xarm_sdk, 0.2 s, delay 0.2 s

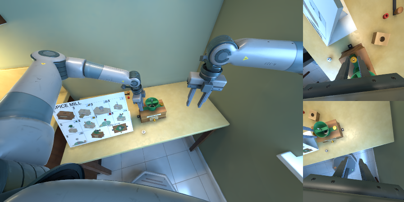R 488 -140 321, 0 0 -100, 0 -100 0, 44. L 575 164 117, 4 -8 -100, 99 11 3, 31. Base. Camera 134 13 711, 65 11 -75, 17 -99 0
right.set_servo_cartesian([488.4, -139.9, 321.0, -179.9, -0.3, -0.1])
right.set_gripper_position(292)
left.set_servo_cartesian([574.9, 164.2, 117.2, 178.4, 5.0, 96.2])
left.set_gripper_position(208)
base.move(0.0, 0.0, 0.0)

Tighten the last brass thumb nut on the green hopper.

right.set_servo_cartesian([488.3, -139.6, 321.0, -179.9, -0.2, -0.1])
left.set_servo_cartesian([575.3, 165.1, 117.0, 184.0, 4.0, 157.0])
